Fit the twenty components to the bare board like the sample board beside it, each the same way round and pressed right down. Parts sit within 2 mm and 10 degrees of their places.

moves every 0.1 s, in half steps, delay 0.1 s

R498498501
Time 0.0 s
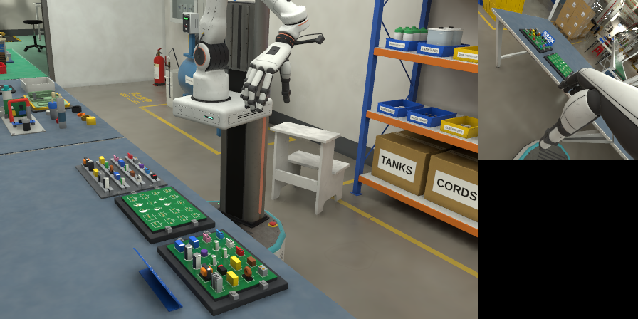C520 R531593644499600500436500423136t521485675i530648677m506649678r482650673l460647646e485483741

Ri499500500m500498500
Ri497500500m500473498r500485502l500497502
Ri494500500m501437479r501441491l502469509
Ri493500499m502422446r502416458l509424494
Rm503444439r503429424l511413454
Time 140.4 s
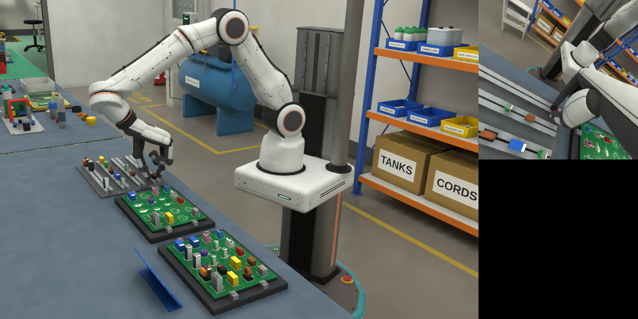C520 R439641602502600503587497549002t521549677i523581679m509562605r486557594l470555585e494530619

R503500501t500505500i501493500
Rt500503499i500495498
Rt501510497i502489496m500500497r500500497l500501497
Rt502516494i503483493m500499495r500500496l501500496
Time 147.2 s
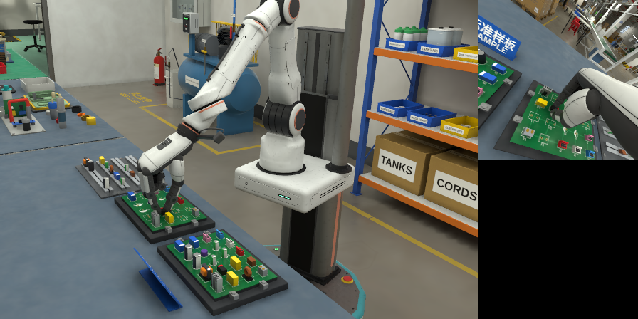C520 R455639537500600498410499456000t521551676i523578679m509564589r485561580l469560572e531516627

R501498502t500498500i500501499
R501492502i500501498
R504484502t500498499i499502499
Rt501496500i499507500m500498506r500497504l501497503
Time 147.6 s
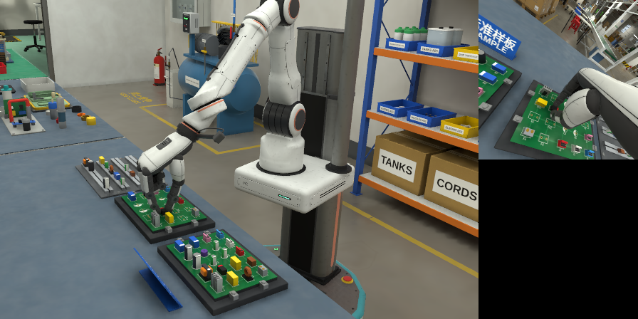C520 R455638537500600499410499456003t520548677i523580678m509564589r485561580l469560572e532515627

R501494502t501498500m500499506r501496505l500498504
Rt501501500i500504500m500498511r500498509l501497508
Rm500500506r500499506l501499505
R501498502t500502500i500499500m500501506
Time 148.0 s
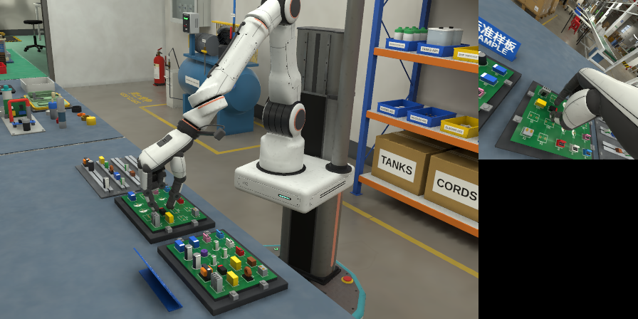C520 R456637537500600499410499456006t521547676i522586678m509562598r486558587l469556578e532515628

Rm500500503r500500503l500500502
Rt500504500i500495500m500499506r500500505l501499505
Ri500494500
Rt500504500i501494500
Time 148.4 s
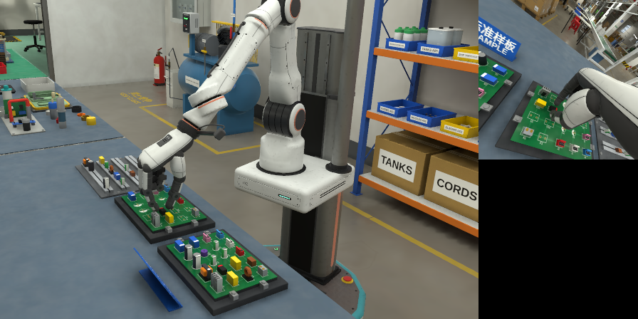C520 R456637537500600499410499456002t522550676i522583678m509562604r486557592l470555583e532515628

Rt500504500i501494500
Ri501494500
Rt500504500i500499499
Rt500504500
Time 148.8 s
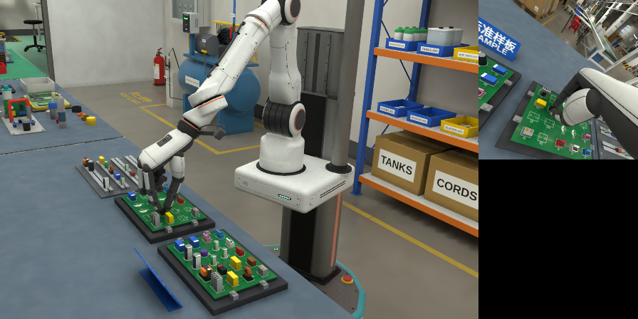C520 R456637537500600499410499456000t522554676i523578679m509561606r486557594l470555585e532515628

Rt500504500
Rt500505500
Rt500503499i501495499m500500499r500500499l500500499
Rt500504498i501493498m500500496r500500496l500501497
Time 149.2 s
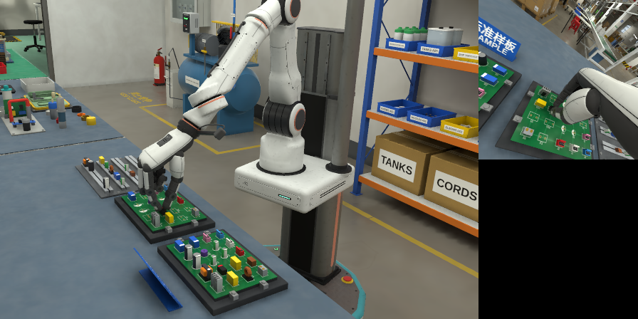C520 R456637537500600499410499456000t522557677i523579678m509562606r486557594l470555585e532515628

Rt500505498m500499495l501500496
Ri501493498m500500495r500500496l501501496
Rt501507498i501493498m500500495r500500496l501501496
Rt501508498i501492498m500500495r500500496
